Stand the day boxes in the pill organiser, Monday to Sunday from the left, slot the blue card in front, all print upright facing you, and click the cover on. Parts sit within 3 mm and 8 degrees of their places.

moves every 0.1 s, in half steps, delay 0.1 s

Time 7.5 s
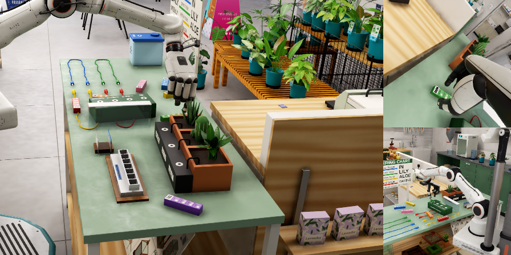C525 R506680692492600497546501411023t521535677i522597678m509562606r486557594l470555585e396592687

hold
hold
R505508505500502498500
R515518508
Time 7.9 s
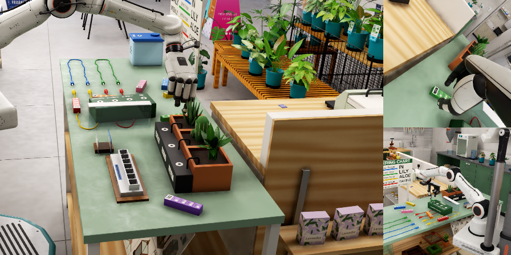C525 R506681691492600496546500411023t521535677i522597678m509562606r486557594l470555585e396592687

R519526508
R517526508
R509526505
R504522502
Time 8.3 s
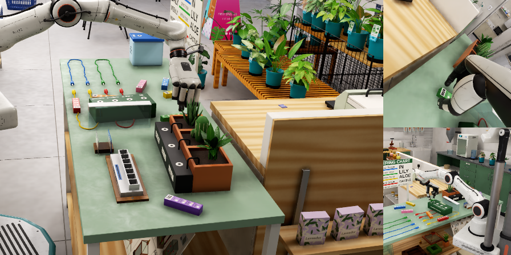C525 R510687693492600496545500411023t521535677i522597678m509562606r486557594l470555585e400600688

R500512500
hold
R498498498500502500500
hold
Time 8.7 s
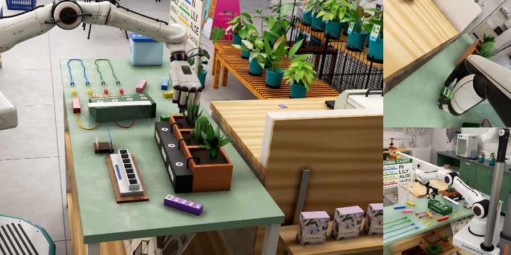C525 R511689693492600496545500411023t521535677i522597678m509562606r486557594l470555585e401602689

hold
Rt500504500i499498500
Rt500506500i499496500
Rt500506500
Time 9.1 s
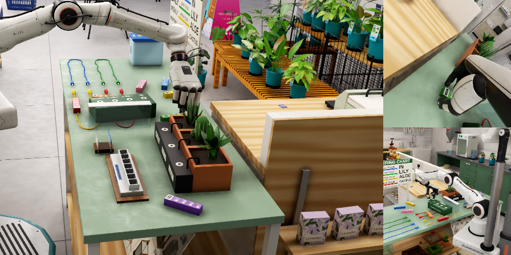C525 R511689693492600496544500410021t521537677i522596678m509562605r486557594l470555585e401603689

Rt500505500i500495500
Rt500504500i500495500
Rt500504500i500495500
Rt500504500i501495500
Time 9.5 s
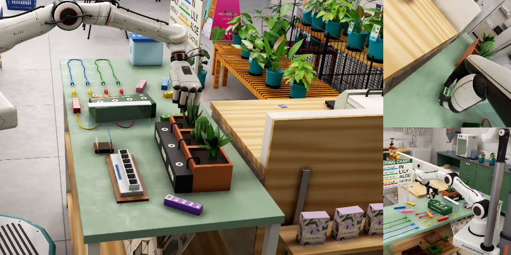C525 R511689693492600496544500410012t522544677i522591678m509562605r486557594l470555585e401603689

Rt500505500i501495500
Rt500505498i501494498r500500499l500500499
Rt501514495i502485495m500500496r500500496l500501497
Rt502524491i503477491l501501496
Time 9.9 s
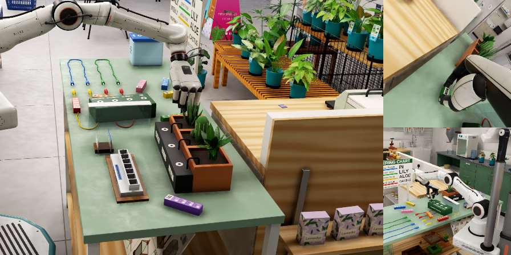C525 R511689693492600496544500410009t522545677i522588678m509562605r486557594l470555584e401603689

Rt502526491i503476491m500500495r500500496l501501496
Ri504476492m500500495r500500496l501501496
Rr500500496
Rt503525492m500500496r500501496l501501497
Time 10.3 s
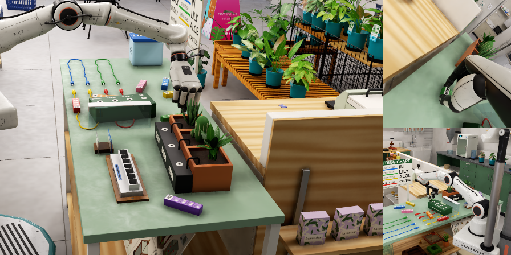C525 R511689693492600496544500410007t521546676i522587678m509563599r486557588l470557579e401603689

Rm500500496r500501496l500501497
hold
R498492500m500500496r499501496l500501497
R496470500504496497500m500500496r499501496l500501497
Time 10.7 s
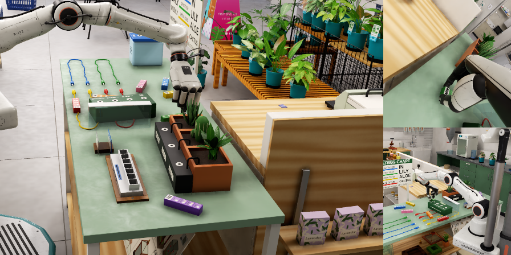C525 R511689693492600496544500410007t522547676i522587678m509563595r486558584l470558576e401603689

R496446498509492493500
R493424493516490488500m500501497r500502498l500501498
R491420491522488485500
R487416488526488481500
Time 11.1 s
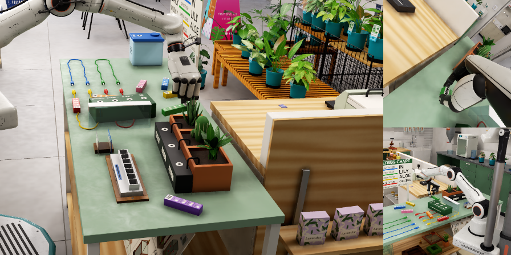C525 R511677693499600504550504414007t522547676i522587678m509563590r486560580l469559573e396590685

R486418486529490479500
R484420482529492479500
R483422478527494477500
R479428475527496475500
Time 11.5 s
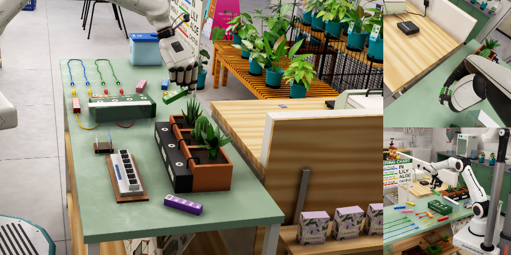C525 R509660691513596525558513420008t522547676i522588678m509564590r486560580l469560572e382570676

R475432473527500475500
R470436464527502475500
R465440458525504473500
R458452451525508475500
